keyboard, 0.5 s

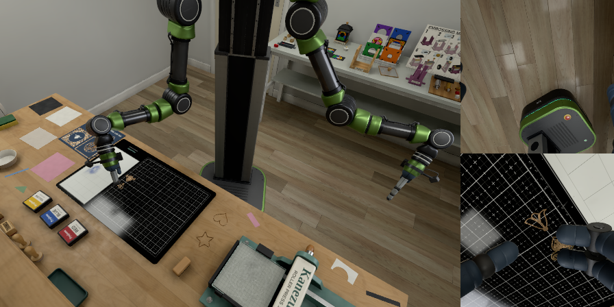R -427 839 659, 0 100 0, -41 0 91, 31, tips 0 -24 129, 12 24 131, -12 24 131. L 724 811 631, 1 100 -1, -75 0 -66, 126, tips 0 75 145, 12 -74 147, -12 -74 147. Base. Camera 898, 3 71 70, 100 -4 0

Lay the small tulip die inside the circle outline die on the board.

R> a1 f23 w1 x3 thumb 0 3 -1 index 0 -2 -1 middle 0 -2 -1
